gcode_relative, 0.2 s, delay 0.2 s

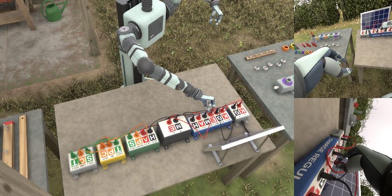R 702 -141 93, 70 -27 -65, 48 86 16, 1, tips 12 29 105, 16 48 106, 5 38 53, -9 36 46. L 348 372 254, 6 -54 -84, -99 -12 0, 14, tips 13 -21 105, 12 -58 105, 6 -37 63, -8 -34 56. Base. Camera 907 -945 1238, -39 43 -81, 74 67 0

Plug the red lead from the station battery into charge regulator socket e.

T1 G91 G1 X0.0 Y0.0 Z0.0 A0.0 B0.0 C0.0 S0.3
T2 G91 G1 X0.0 Y0.0 Z0.0 A0.0 B0.0 C0.0 S14.6
